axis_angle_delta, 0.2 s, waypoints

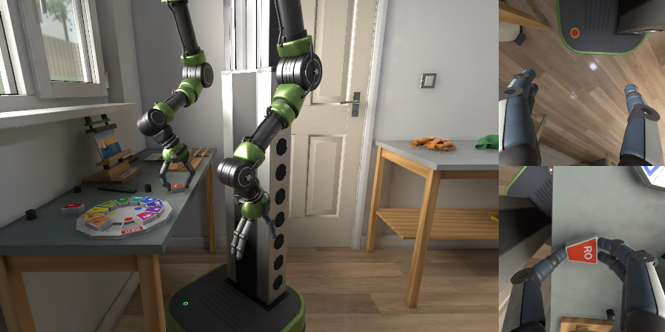R 143 -137 765, 1 -1 -100, 87 -49 2, 44, tips 0 -31 146, 12 30 147, -12 30 147. L 111 219 666, 0 0 -100, -100 5 0, 126, tips 0 75 145, 12 -74 147, -12 -74 147. Base. Camera 626 700 1089, -69 -68 -26, -70 71 -1

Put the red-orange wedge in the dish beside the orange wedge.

right position: 0.0 0.0 0.7; gripper: 2.8; thumb: 0.0 0.9 -0.2; index: 0.0 -0.6 -0.2; middle: 0.0 -0.6 -0.2
left position: 0.0 0.0 0.0; rotation: -0.44 0.90 0.00 0.1
base: 0.0 0.0 0.0
